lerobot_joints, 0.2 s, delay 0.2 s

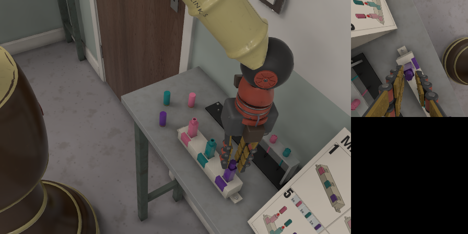R joints 48 31 27 75 0 46 70, 475 -493 108, 0 0 -100, -88 47 0, 23. Torso joints 261. Base. Camera 92 -730 729, 43 50 -76, 81 -59 7
{"j1.pos": 48.1, "j2.pos": 31.4, "j3.pos": 27.3, "j4.pos": 74.7, "j5.pos": 0.1, "j6.pos": 46.1, "j7.pos": 70.0, "grip.pos": 17, "t1.pos": 260.8, "forward.pos": 0.0, "left.pos": 0.0, "turn_left.pos": 0.0}

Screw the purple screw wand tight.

{"j1.pos": 48.2, "j2.pos": 31.4, "j3.pos": 27.4, "j4.pos": 74.6, "j5.pos": 0.3, "j6.pos": 46.4, "j7.pos": 18.4, "grip.pos": 17, "t1.pos": 260.8, "forward.pos": 0.1, "left.pos": -0.2, "turn_left.pos": 0.0}
